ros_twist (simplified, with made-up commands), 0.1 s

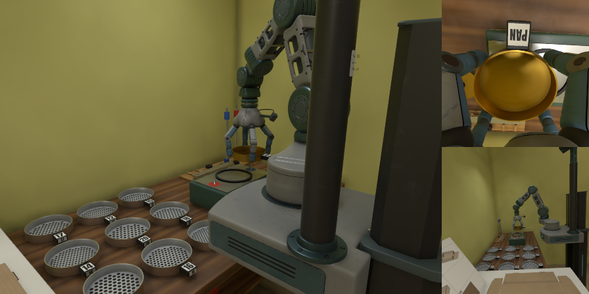R 410 -287 172, 0 -1 -100, 67 74 -1, 116, tips 0 -68 157, 67 0 158, 0 68 158, -68 0 157. Base. Camera -235 577 478, 65 -72 -26, -74 -67 0

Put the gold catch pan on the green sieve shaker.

twist: {linear: {x: 0.042, y: 0.159, z: -0.044}, angular: {x: 0.00, y: 0.00, z: 0.00}}
gripper: {position: 0.101}
thumb: {thumb_x: 0.000, thumb_y: 0.000, thumb_z: 0.000}
index: {index_x: 0.000, index_y: 0.000, index_z: 0.000}
middle: {middle_x: 0.000, middle_y: 0.000, middle_z: 0.000}
ring: {ring_x: 0.000, ring_y: 0.000, ring_z: 0.000}
cmd_vel: {linear: {x: 0.000, y: 0.000}, angular: {z: 0.00}}
